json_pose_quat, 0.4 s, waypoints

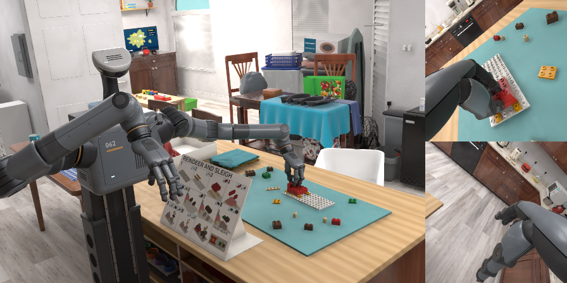R 495 -102 409, 0 0 -100, 100 0 0, 96, tips 17 -13 122, 29 106 123, 6 107 125, -18 107 121. L 194 744 63, 4 -9 -100, -99 9 -5, 10, tips 16 -33 123, 25 -59 125, 6 -59 123, -14 -43 56. Base. Camera 1435 -650 862, -76 58 -30, 63 77 -8
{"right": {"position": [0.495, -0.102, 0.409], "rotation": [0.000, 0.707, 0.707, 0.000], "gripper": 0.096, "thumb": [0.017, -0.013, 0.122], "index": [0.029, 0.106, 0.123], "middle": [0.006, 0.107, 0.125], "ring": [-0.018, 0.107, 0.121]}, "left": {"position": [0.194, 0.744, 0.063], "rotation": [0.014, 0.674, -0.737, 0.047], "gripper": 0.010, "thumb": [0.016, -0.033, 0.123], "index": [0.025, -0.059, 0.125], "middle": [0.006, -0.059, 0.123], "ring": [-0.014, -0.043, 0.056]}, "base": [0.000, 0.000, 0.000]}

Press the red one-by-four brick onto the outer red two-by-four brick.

{"right": {"position": [0.496, -0.102, 0.409]}, "left": {"position": [0.194, 0.744, 0.059], "rotation": [0.014, 0.673, -0.738, 0.047], "gripper": 0.000, "thumb": [0.021, -0.061, 0.112], "index": [0.024, -0.043, 0.119], "middle": [0.006, -0.049, 0.118], "ring": [-0.013, -0.043, 0.056]}}
